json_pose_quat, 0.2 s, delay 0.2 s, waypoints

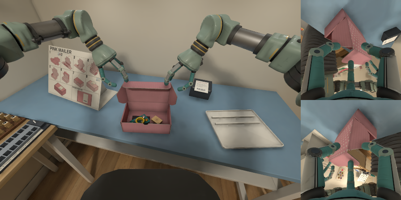R 563 -98 216, -7 50 -87, -99 -12 1, 62, tips 0 -39 147, 34 19 146, -34 19 147. L 577 125 226, -11 -49 -86, 97 -23 1, 60, tips 0 38 147, 33 -19 147, -33 -19 147. Base. Head 0 41. Camera 111 0 519, 75 0 -66, 0 -100 0
{"right": {"position": [0.563, -0.098, 0.216], "rotation": [0.167, -0.722, 0.642, 0.199], "gripper": 0.062, "thumb": [0.000, -0.039, 0.147], "index": [0.034, 0.019, 0.146], "middle": [-0.034, 0.019, 0.147]}, "left": {"position": [0.577, 0.125, 0.226], "rotation": [0.165, 0.757, 0.598, -0.204], "gripper": 0.060, "thumb": [0.000, 0.038, 0.147], "index": [0.033, -0.019, 0.147], "middle": [-0.033, -0.019, 0.147]}, "base": [0.000, 0.000, 0.000], "head": [-0.001, 0.722]}

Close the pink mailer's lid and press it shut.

{"right": {"position": [0.549, -0.069, 0.187], "rotation": [0.130, -0.722, 0.647, 0.208], "gripper": 0.061, "thumb": [0.000, -0.038, 0.147], "index": [0.034, 0.020, 0.146], "middle": [-0.033, 0.020, 0.147]}, "left": {"position": [0.566, 0.108, 0.194], "rotation": [0.122, 0.756, 0.606, -0.216]}, "head": [-0.003, 0.723]}
